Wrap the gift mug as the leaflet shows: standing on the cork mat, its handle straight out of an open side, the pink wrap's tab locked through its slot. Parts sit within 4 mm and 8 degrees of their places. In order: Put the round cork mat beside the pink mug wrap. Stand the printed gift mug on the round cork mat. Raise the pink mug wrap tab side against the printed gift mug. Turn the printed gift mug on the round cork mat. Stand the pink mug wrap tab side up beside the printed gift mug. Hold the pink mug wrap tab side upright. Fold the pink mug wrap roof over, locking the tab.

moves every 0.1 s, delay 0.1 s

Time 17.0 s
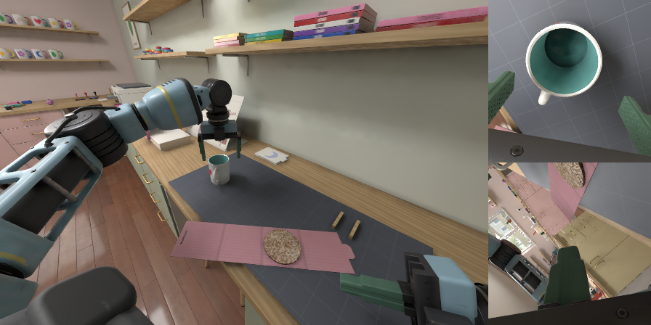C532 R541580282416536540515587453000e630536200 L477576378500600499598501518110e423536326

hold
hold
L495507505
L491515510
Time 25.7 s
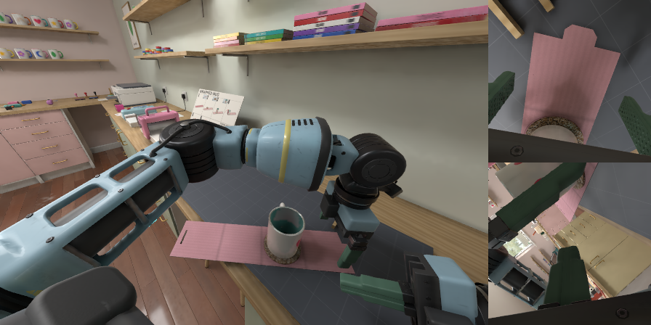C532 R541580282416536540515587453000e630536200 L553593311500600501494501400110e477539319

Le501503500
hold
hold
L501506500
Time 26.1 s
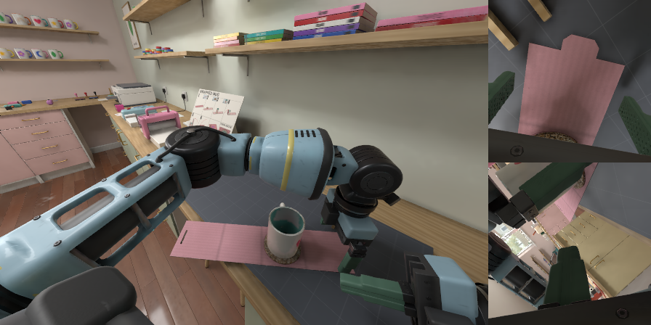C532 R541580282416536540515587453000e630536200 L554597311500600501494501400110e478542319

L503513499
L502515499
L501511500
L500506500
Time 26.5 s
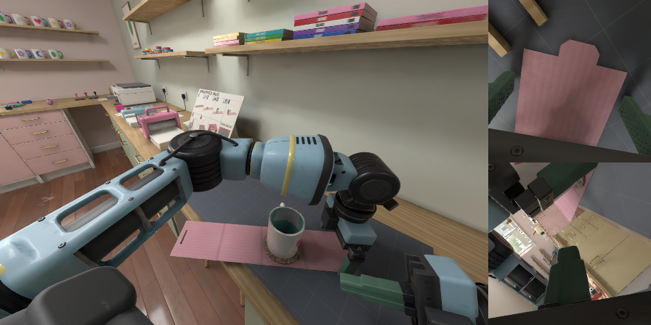C532 R541580282416536540515587453000e630536200 L555602311500600501494501400110e479544319

hold
L500501500500500500497
hold
L500501500500500500497
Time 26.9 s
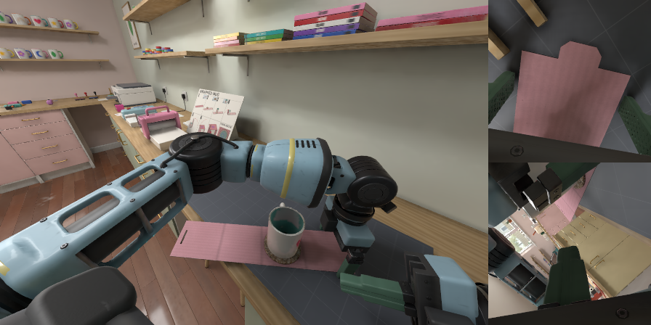C532 R541580282416536540515587453000e630536200 L555603311500600500494500400107e479545319

hold
L500501500500500500497
hold
hold
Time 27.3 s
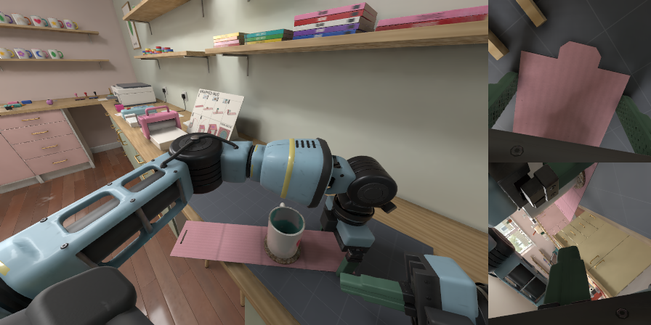C532 R541580282416536540515587453000e630536200 L555603311500600500494500400103e479545319

hold
L499495501
L498488501
L497483501501500500500
L495481501501500500496e495487501
L491479501500500500508e493484502
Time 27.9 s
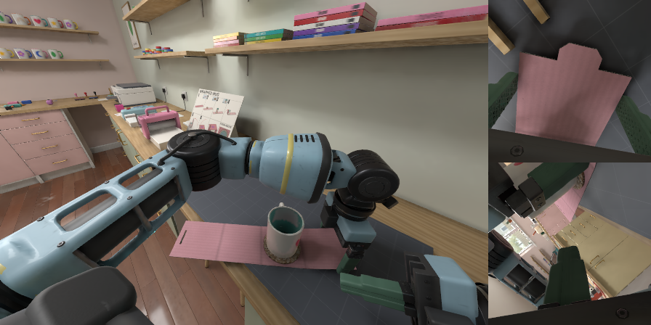C532 R541580282416536540515587453000e630536200 L554600311500600500494500400104e478543319

L488478501e488486504
L486480501500501496500
R500500502 L485484500499501492500
R501502511 L485487501499500487500
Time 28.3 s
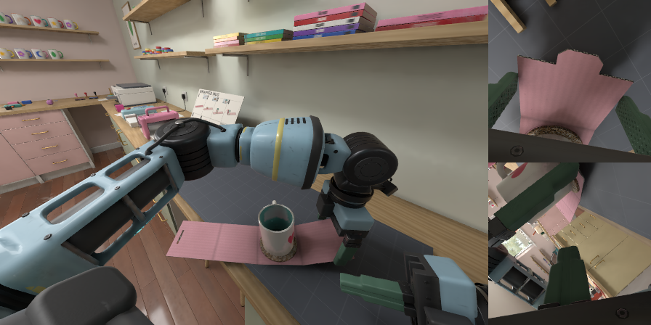C532 R541580282416536540515587453000e630536200 L550590311503600500494501400104e472538321

R503505522500499500500 L485490501498500484500
R506507531 L483492502498500483500
R507508535500499500500 L482493502498500482500
R507509536 L482495501498500482500
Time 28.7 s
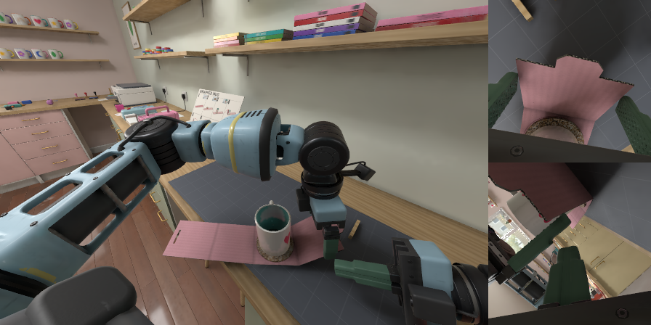C532 R543581290416536539515587453000e628538206 L543586312525597499494501400104e455539327

R506508535500499500500 L483497501498500483500
R505507537 L487498494497502486508e464511501
R500506535 L492499489497504490508
R491506520 L495500499499501495500
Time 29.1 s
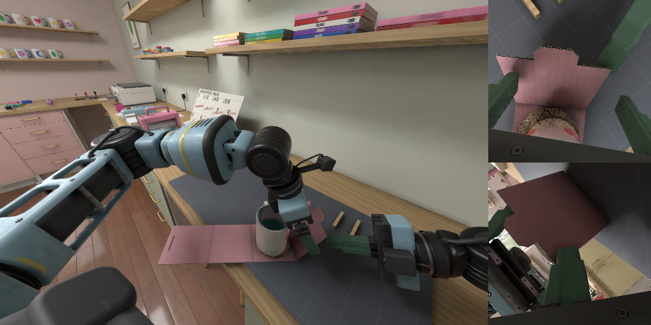C532 R545585305415536538516587453000e625542218 L536584313548588498495501400102e436545329

R488502510
R492500503500500500500
hold
hold
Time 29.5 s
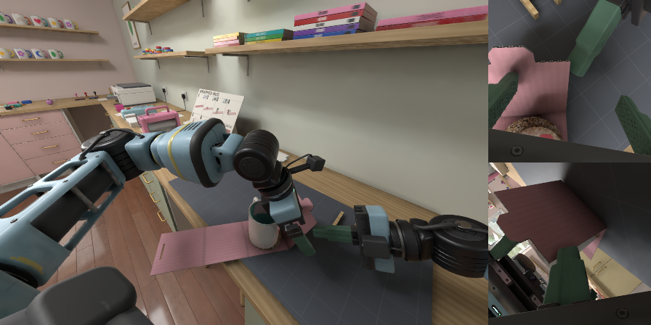C532 R541586310415536538517587453000e622543224 L535584313552586498495500400103e432546328

R500500500 L500500500500500500497
hold
L500500500500500500497
hold
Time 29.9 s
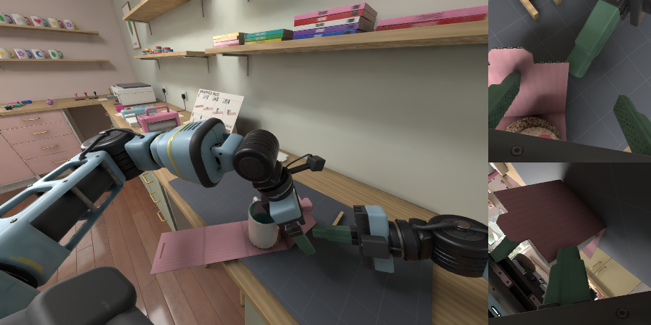C532 R541587310415536538517587453000e622544224 L535584313552586498495501400098e432546328

L500500500500500500497
R505499499 L500495500500500500515
R515499497 L500483500
R524498496 L501476501501502501500
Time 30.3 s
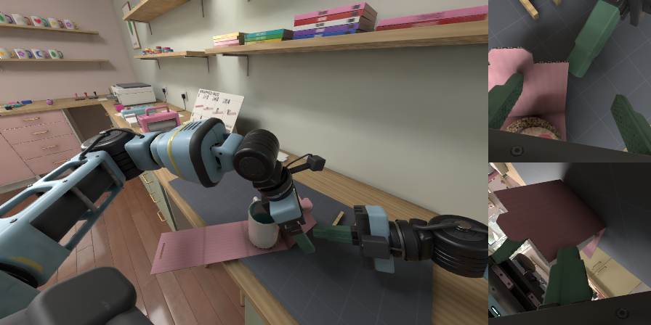C532 R542587310415536538516587453000e622544223 L535584312552586498495501400092e432546328

R529498494 L502478501502505502500
R533498495498501501500 L503485501503510505500
R539498496495503502500 L503492501505517508500
R544497496492504504500 L504496501507522510500
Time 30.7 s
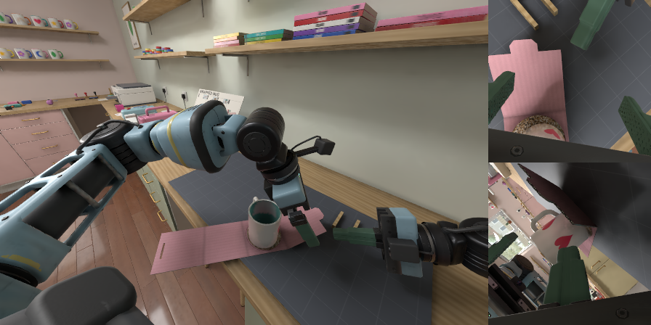C532 R554586308415536538516586452000e625544217 L535575313548587496487503401110e435541328

R546497496491505504500 L504499502508524511500
R542497497492505503500e504498492 L505499502508525511500e527488497
R532497498494503503500 L505499502508525511500
R521498498496502502500 L504499503508524511500
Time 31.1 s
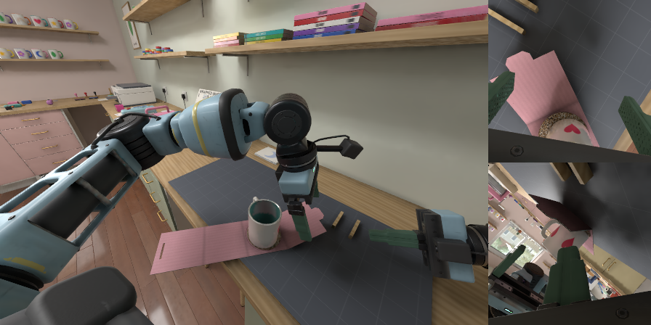C532 R573584306416537540508581442000e627543211 L537573313532594491453507412110e446537328

R510500499 L504499504508524511500
L505500504509525511500
L505499504508524511500
L504499503507521509500
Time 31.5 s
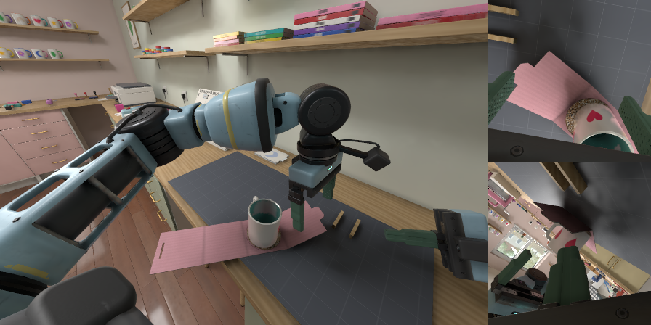C532 R578583306416536540505579439000e628542210 L539572314515599492427506432110e458534325

L503499503506516507500e517491493
L502500502504511505500
hold
L500501500
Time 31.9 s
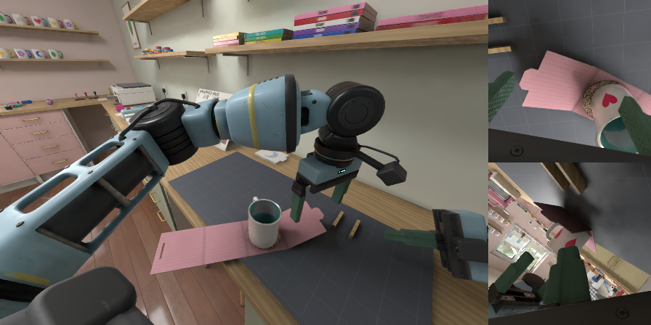C532 R578584306416536540505579439000e628543210 L540572316500600500409500458110e465531322

hold
hold
B499500504
B498502517
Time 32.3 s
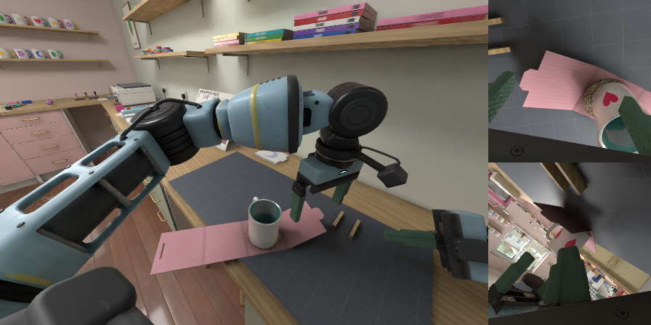C532 R578584306416537540505579439000e628543210 L540572316500600500409500458110e466531322

B496504535
B494506550
B493506555
B494506550
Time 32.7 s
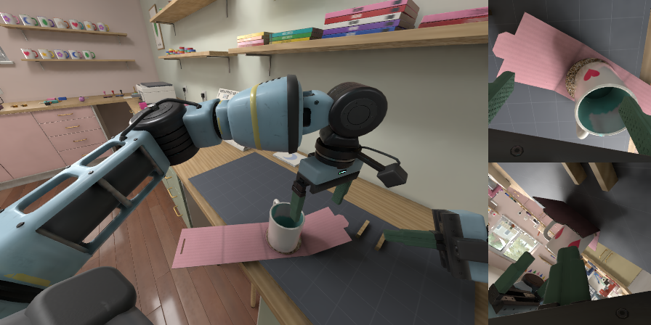C532 R578584306416536540505579439000e628543207 L540572316500600500409500458110e469531323

B495504536
B498502517
hold
R502500500
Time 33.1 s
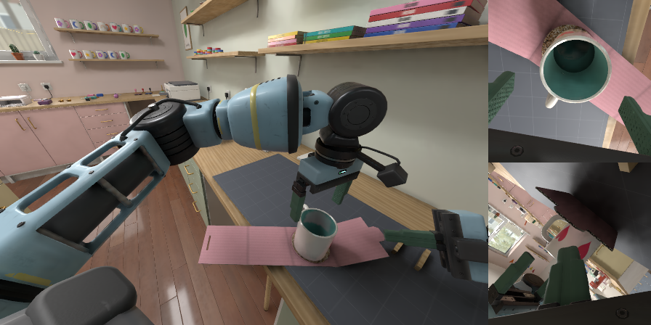C532 R578584306416537540505579439000e628543210 L541572316500600500409500458110e466531322

hold
hold
hold
hold
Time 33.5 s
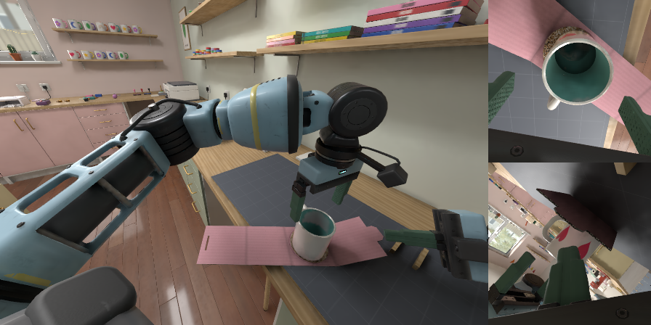C532 R578584306416537540505579439000e628543210 L540572316500600500409500458110e466531322

hold
R507500502500499500500 L500508493
R515500503 L499516487
R518501504500498500500 L499524490
R515501503 L500528497
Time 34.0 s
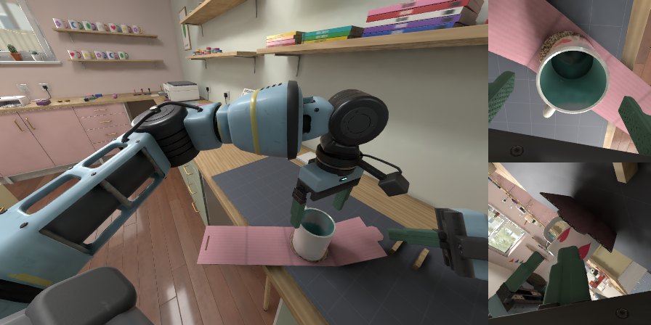C532 R581584307416537539506579439000e627543211 L540576313500600500409500458110e466533323

R508501502 L500529500
L500524500
L500514499
hold
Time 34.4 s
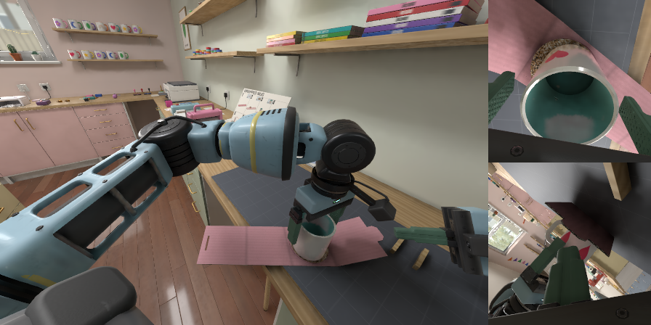C532 R585584307415537538507579439000e627544212 L540586312500600500409500458110e465539324

hold
L500499500500500500460
L500499500500500500460
L500500500500500500460
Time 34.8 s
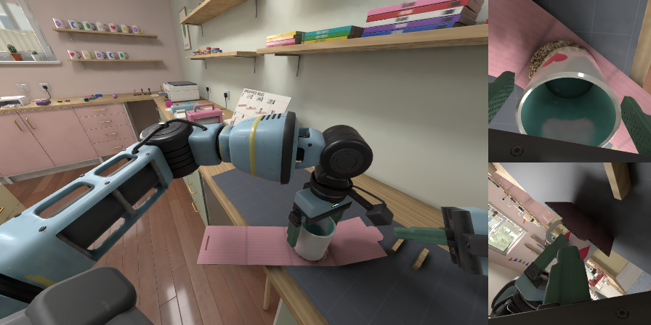C532 R585584308415537538507579439000e627544213 L540589312500600500409500458110e465540324

L500500500500500500471
hold
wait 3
L501498500
L501495501500502499500e499493500
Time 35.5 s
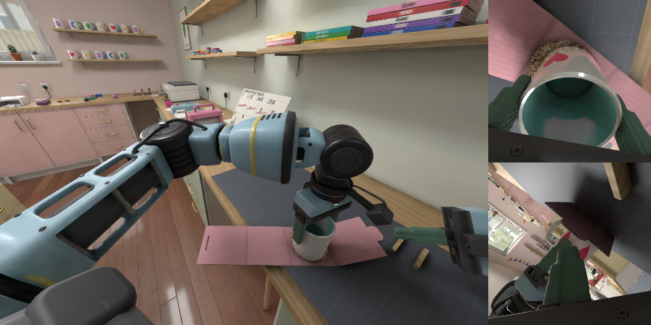C532 R585584308415537538507579439000e627544213 L540588312499600500409500458079e465540324

L502495503500505499500e500494499
R500499500 L502497504500507500500
L502500503500507500500
L502500502500505500500
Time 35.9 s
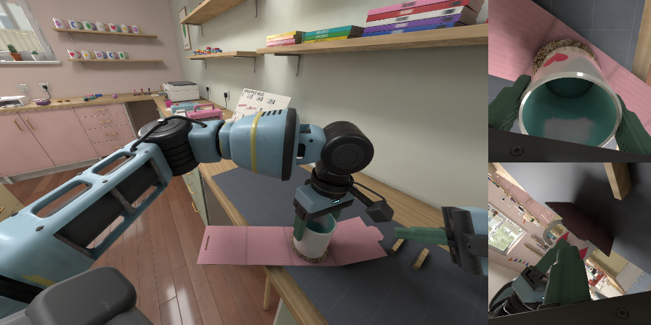C532 R585584307415537538507579439000e627544212 L541587313500600500407500464079e466538324

L501501501
L500503500500500500525
hold
hold
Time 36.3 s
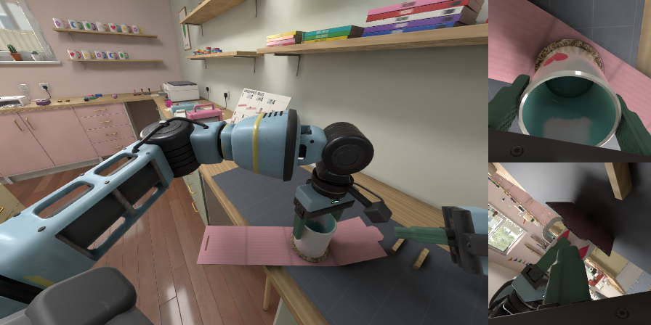C532 R585584308415537538507579439000e627544213 L541588314500600500405500468089e466539324

hold
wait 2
L500500500500500500460
hold
hold
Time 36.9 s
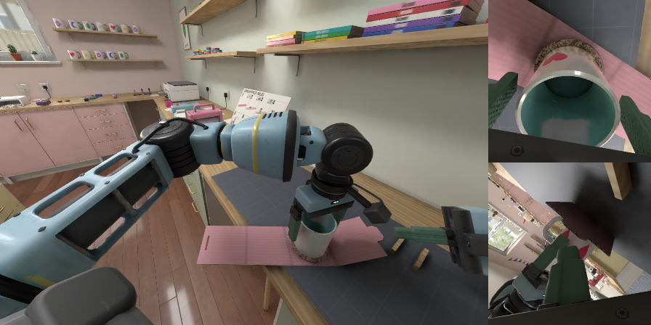C532 R585584308415537538507579439000e627544213 L541588314500600500405500468103e466539324

hold
hold
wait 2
L499497500
hold
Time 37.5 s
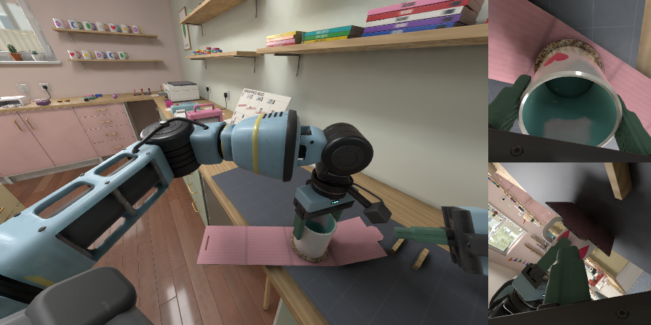C532 R585584308415537538507579439000e627544213 L541588314500600500405500468079e466539324

L499500501
L500502500500500500525
hold
hold
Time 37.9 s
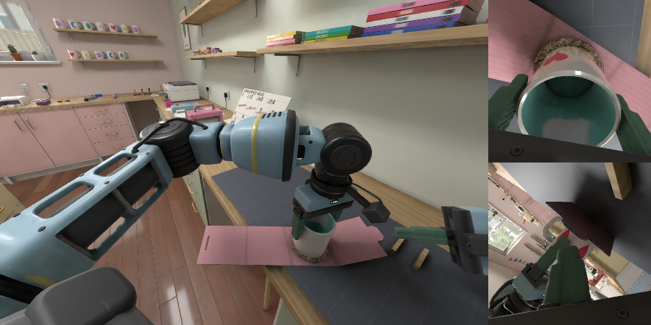C532 R585584308415537538507579439000e627544213 L541588314500600500405500468092e466539324

hold
hold
hold
L500486500500500500506
L501473501
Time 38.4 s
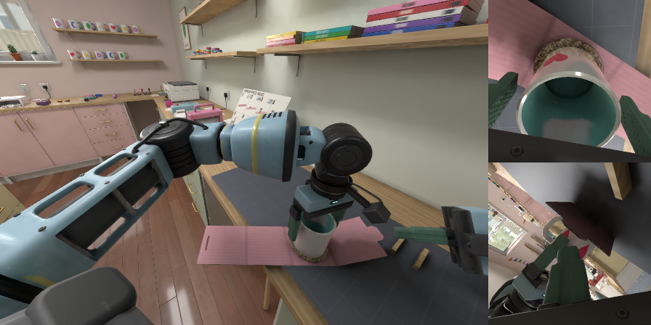C532 R585584308415537538507579439000e627544213 L541588314500600500405500468104e466539324

L504469500501495500500
L509474500500489500500
L515482501500482500500
L520491501500475500500e518490490
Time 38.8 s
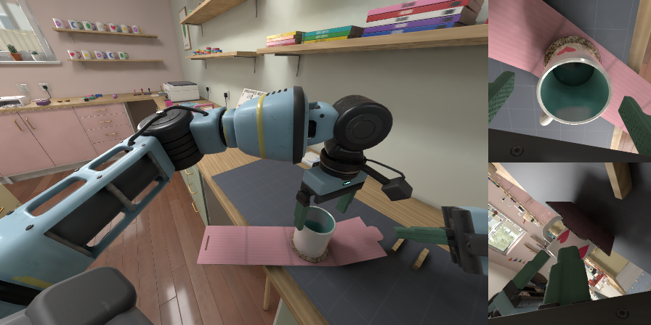C532 R585584308415537538507579439000e627544213 L543577314500600500408500461110e468534322

L522497500500472500500e520492489
L523498500500472500500e522494488
L523499500500472500500
L523501500500472500500
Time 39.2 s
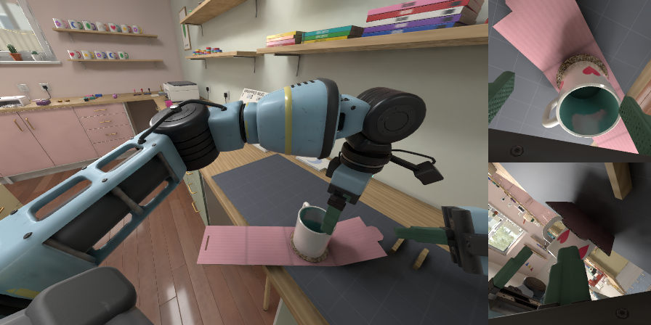C532 R585584308415537538507579439000e627544213 L553574314500600500434499425110e477531318

L523503500500472500500
L524504500501472499500
L523506500501473499500
L521508500500474500500
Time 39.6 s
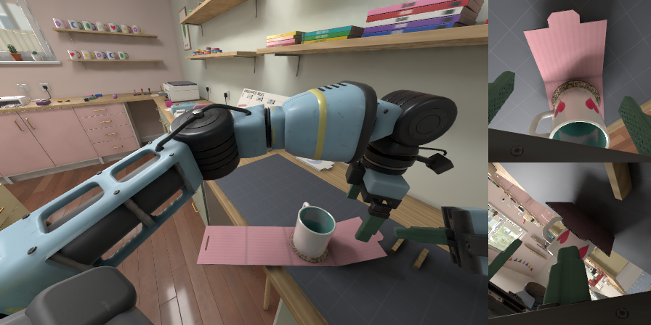C532 R585584308415537538507579439000e627544213 L563575314500600500470500405110e486531312

L519513500500478500500e518505486
L518518500500483499500e517506488
L513522500500490499500
L508523500
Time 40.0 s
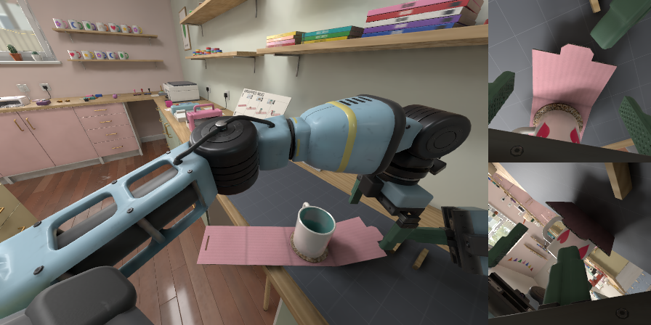C532 R585584308415537538507579439000e627544213 L571582314500600500500500400110e495534306

L504516500
hold
hold
hold
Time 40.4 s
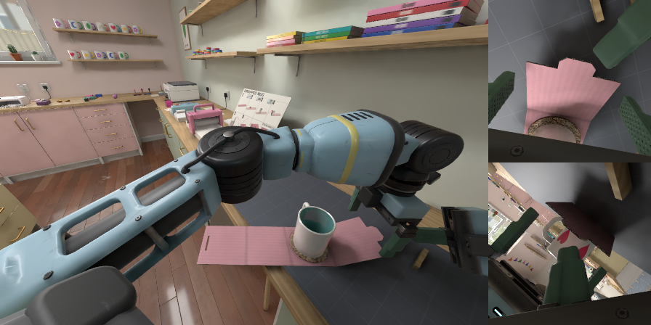C532 R585585308415537538507579439000e627544213 L572587314500600500501500400110e497537305

L500505500
L500510499
L500513499
L500512499
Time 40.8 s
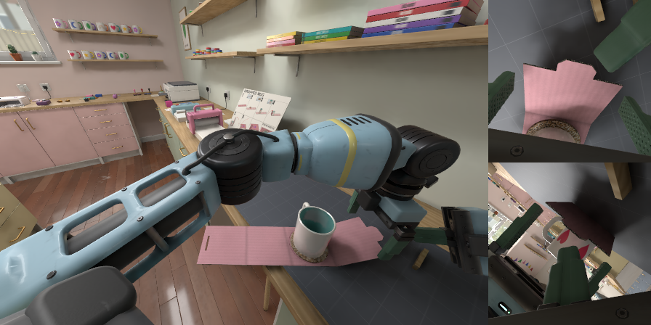C532 R585585308415537538507579439000e627544213 L572589314500600500501500400110e496538305

L500512500
L500511500
L500507500
hold
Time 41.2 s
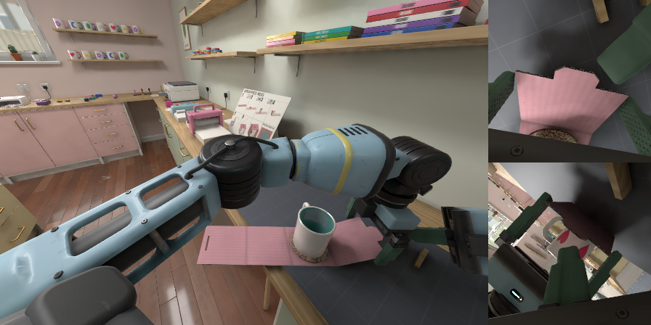C532 R585585308415537538507579439000e627544213 L572595314500600500501500400110e496541306

hold
L500500500500500500497
L500500500500500500496
hold
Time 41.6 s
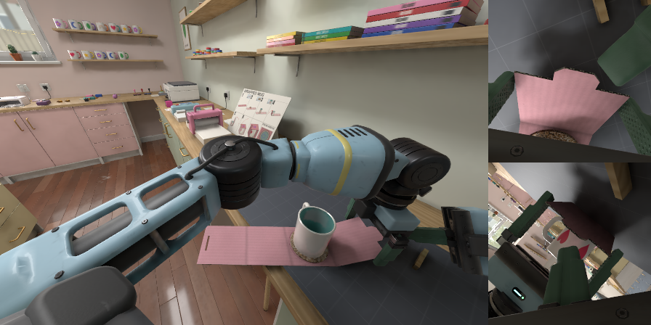C532 R585584308415537538507579439000e627544213 L572595314500600500501500400106e496541306

L500500500500500500497
hold
L500500500500500500497
hold
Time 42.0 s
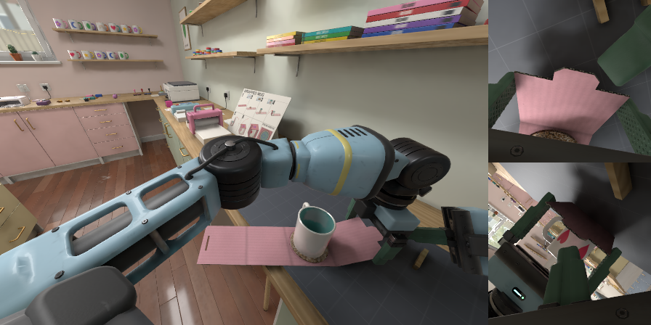C532 R585585308415537538507579439000e627544213 L572595314500600500501500400104e496541306

hold
L500500500500500500496
L500500500500500500508
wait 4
L496495500
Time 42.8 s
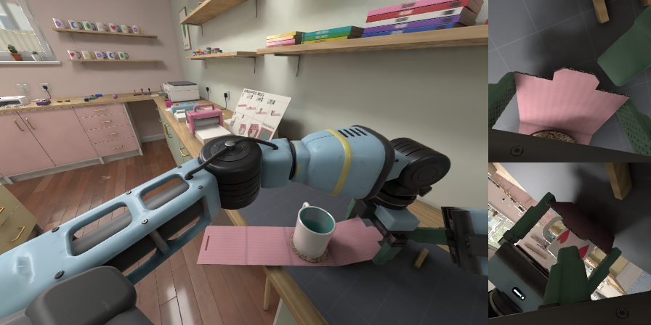C532 R585585308415537538507579439000e627544213 L572595314500600500501500400103e496541306

L493490500
L491488501500500500500
L491489500500500499508
L490488500500500495500e479491516
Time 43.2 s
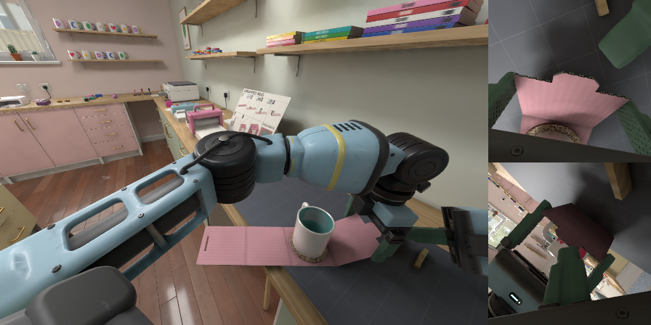C532 R585584308415537538507579439000e627544213 L570592314501600500501500400104e494540308

L488488500500500490500e469490521
L486489500499500486500
L484490500499501484500
L483491500499500484500
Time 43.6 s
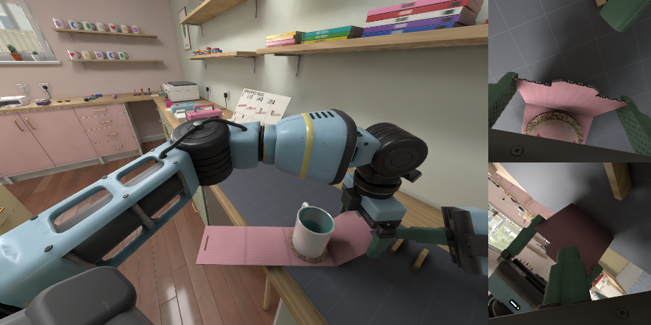C532 R585585308415537538507579439000e627544213 L566588314512599501501500400104e481537316

R498500500 L482492500499500484500
R486502501 L482494499499500483500
R472504503 L482495499499500484500
R462506504500499500500 L485497499499500488500
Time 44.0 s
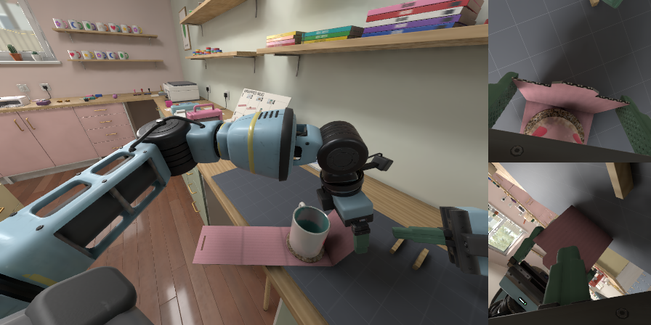C532 R583585308415537538507579439000e627544213 L559584314539592501501500400103e462539325

R459507504 L490498500499500491500
R463505503 L495499499
R469503501
R476501500
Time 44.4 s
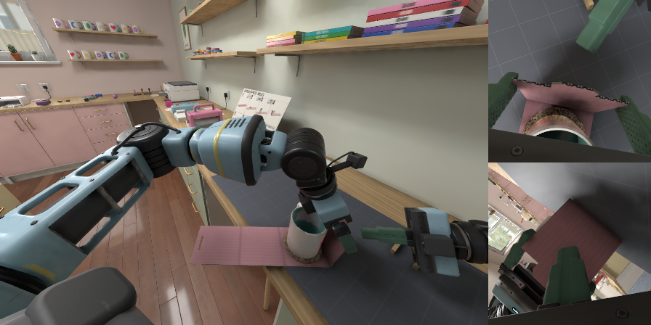C532 R567587309415537537507579439000e625544216 L554583314552586501501500400103e451543328

R481500500
R488500500
hold
hold
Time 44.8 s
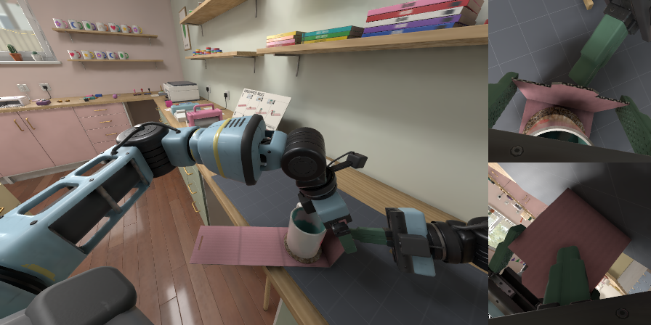C532 R559587309415536537507579439000e625543218 L554583314551586501501500400103e451543328

hold
hold
R494499499500502500500 L500500500500500499510
R490499499500504500500 L499498500
R492499499 L497485500e498489499
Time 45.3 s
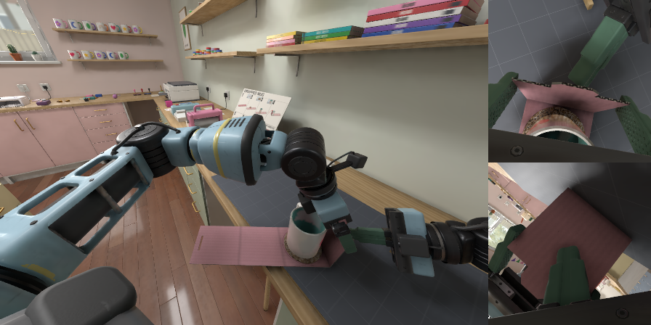C532 R558587309415536538506579439000e625543218 L554583314552586501501500400103e451543328

R496499499 L493473500500500501500
R496499500 L478472501500500504500
R495500500 L461479502500501508500
R493500500 L449489503500501510500
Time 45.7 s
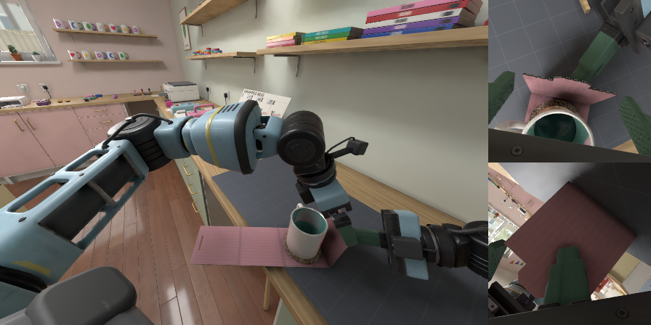C532 R555588309416536540505579439000e625543218 L550575314550587501501500400110e448538328

R493500500 L443499502500501512500e464492499
L442506502501501513500e463495498
R499500500 L441508502501501513500e463496496
L442511502500500512500
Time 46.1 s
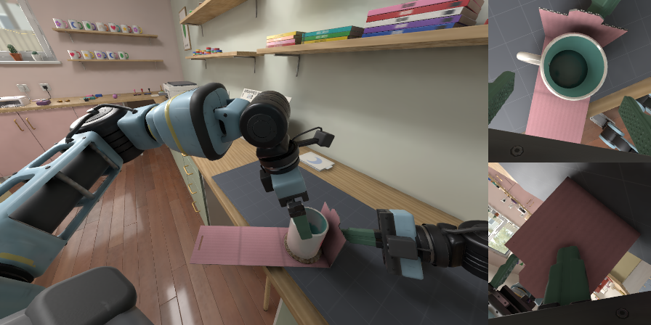C532 R553587309416536540505579439000e624543218 L530572314538593500500500400110e433534327

L442514503500500512500
L443516503500501513500
L443518503500501513500
L445520503500501513500e465507490
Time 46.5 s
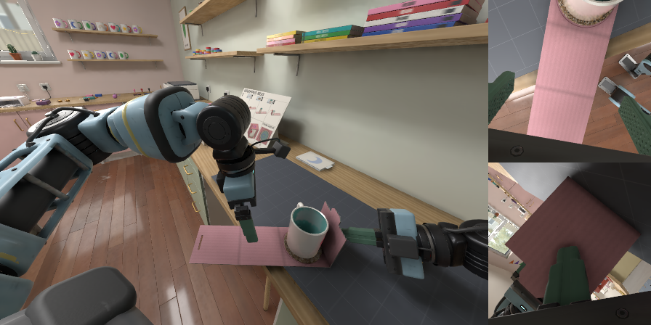C532 R553586309416536540505579439000e624542218 L502577315519598500499500400110e417535324

L446523503501501512500e466508488
L450527502501501510500e465513487
L456531502500500507500e465515485
L467529502
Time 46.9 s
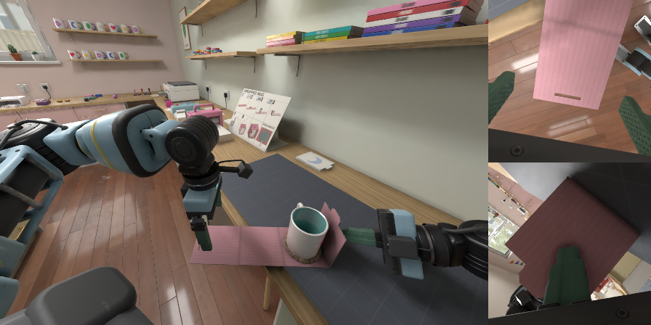C532 R553587309416536540505579439000e624542218 L482585315505600500497501400110e402540319

L479524501
L490513500
hold
L500500500
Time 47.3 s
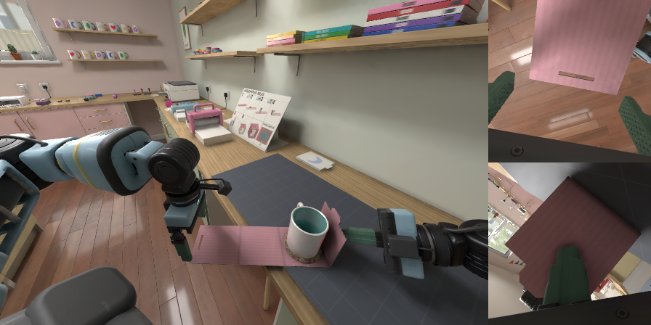C532 R553586309416536540505579439000e624542218 L469597315500600500497500400110e393544314

hold
L500501500
L500507497500499500500
L499512495500498500500
L499513496500498500500
